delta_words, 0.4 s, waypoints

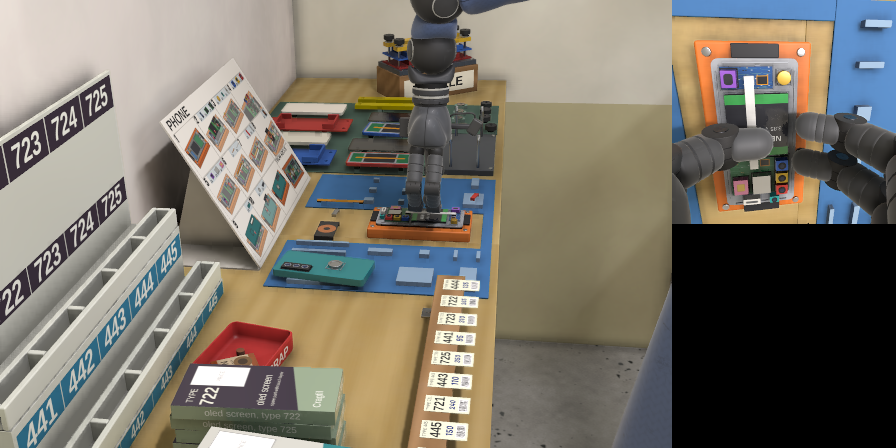R 133 611 1400, -3 99 -14, -23 -14 -96, 15, tips 0 -20 158, 15 17 160, -15 17 160. Camera 657, -1 41 91, 100 4 0

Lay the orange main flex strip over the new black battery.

R left 111 up 7 away 112 tipaway 5 ccw 2 tipright 1 close 1t500501500i500499500m500501500
